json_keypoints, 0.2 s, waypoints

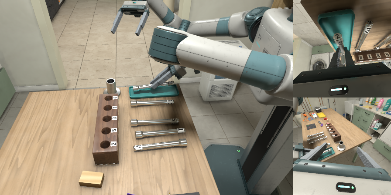R 687 -216 245, 27 81 -52, 91 -39 -13, 128. L 538 -67 50, 71 13 -69, -18 98 0, 19. Camera 518 747 654, 5 -76 -65, -100 -7 1
{"right": {"points": [654.5, -313.3, 307.6, 619.4, -187.6, 254.4, 754.3, -245.2, 234.9]}, "left": {"points": [452.6, -82.0, 133.0, 534.1, -47.4, 49.7, 541.2, -85.9, 49.8]}}

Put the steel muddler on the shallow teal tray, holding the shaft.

{"right": {"points": [654.4, -313.3, 307.8, 619.3, -187.6, 254.4, 754.2, -245.2, 235.1]}, "left": {"points": [450.3, -82.4, 113.7, 533.7, -57.0, 30.7, 537.4, -77.0, 30.7]}}
